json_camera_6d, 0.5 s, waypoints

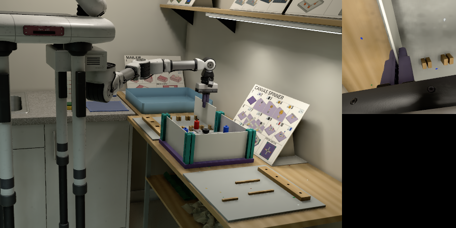R 183 -47 2173, -6 96 27, -93 4 -36, 2. Base. Camera 644, 6 -96 -27
{"arm": {"position": [0.183, -0.047, 2.173], "rotation": [0.353, 0.269, -0.896, -0.934, 0.041, -0.355], "gripper": 0.002}, "base": [0.000, 0.000, 0.000]}

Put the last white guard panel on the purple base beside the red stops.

{"arm": {"position": [0.183, -0.127, 2.126], "rotation": [0.672, 0.244, -0.699, -0.738, 0.132, -0.662], "gripper": 0.000}, "base": [0.000, 0.000, 0.000]}
